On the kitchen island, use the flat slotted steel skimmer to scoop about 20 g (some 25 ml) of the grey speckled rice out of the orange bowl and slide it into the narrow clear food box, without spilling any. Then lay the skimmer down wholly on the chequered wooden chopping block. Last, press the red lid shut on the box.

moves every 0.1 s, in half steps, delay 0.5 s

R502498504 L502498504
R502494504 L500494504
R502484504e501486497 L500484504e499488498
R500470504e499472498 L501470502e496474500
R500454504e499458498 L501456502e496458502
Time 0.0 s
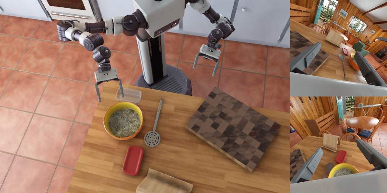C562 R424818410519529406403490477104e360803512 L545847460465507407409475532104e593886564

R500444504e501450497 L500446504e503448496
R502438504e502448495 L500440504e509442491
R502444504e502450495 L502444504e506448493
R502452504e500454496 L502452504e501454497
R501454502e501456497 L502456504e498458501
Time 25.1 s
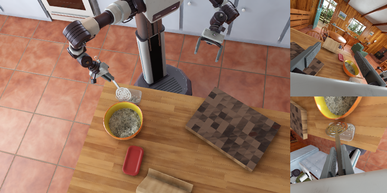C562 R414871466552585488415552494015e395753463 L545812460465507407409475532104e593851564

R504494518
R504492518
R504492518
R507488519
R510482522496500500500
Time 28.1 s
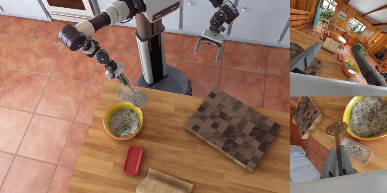C562 R439872456552574458418530451015e385763467 L545812460465507407409475532104e593851564

R603504456478488501500
R607506463484490499500
R615506473490494498500
R619506480495494498500
R622506483
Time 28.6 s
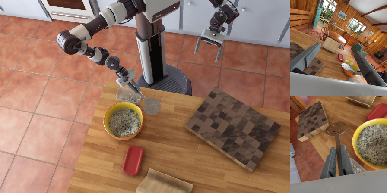C562 R456874443557562445426509433015e373784476 L545812460465507407409475532104e593851564

R620508483498496496500
R621508485498496496500
R619506486498496496500
R619506486498496496500
R619508486498496496500
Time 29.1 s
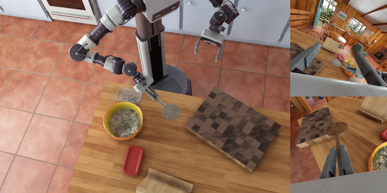C562 R482876433560554442431499428015e376826490 L545812461465507407409475532104e593851564

R619508484498496496500
R619508484
R616508483498498496500
R617508485496498497500
R616508483496496497500
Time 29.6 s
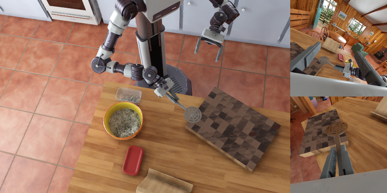C562 R509878428563553442433499426015e402850484 L545812460465507407409475532104e593851564

R616508483
R618508482498498496500
R616510483498498496500
R613516482497498495500
R602528483496498495500e610480504
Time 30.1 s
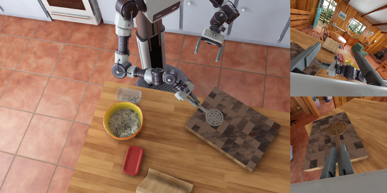C562 R541881423565550443435500424015e431859480 L545812460465507407409475532104e593851564

R587546483495498494500e605478513
R571560482495498494500e599476518
R556568483494500492500e600468520
R539564488e593466519
R523550492496500495500
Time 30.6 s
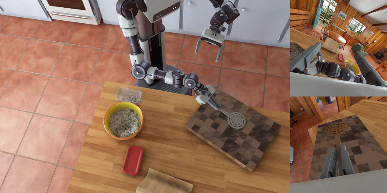C562 R571884417568548444436500423015e459856477 L545812461465507407409475532104e593851564

R509536496
R499524498
R495514503
hold
hold
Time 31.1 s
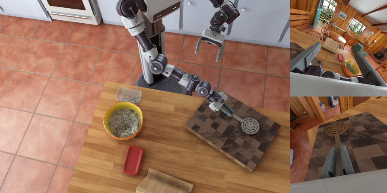C562 R589899413570542443437500422015e483850481 L545812461465507407409475532104e593851564

hold
R495502503500500500521
hold
hold
hold
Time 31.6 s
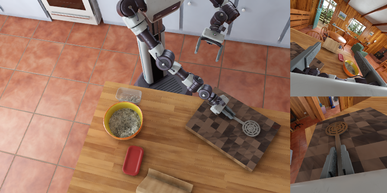C562 R591905412571541443437499422015e492846483 L545812461465507407409475532104e593851564

hold
R498504505500500500500
R498502505500500500540
R496494506501500502540
R494482507501500502540
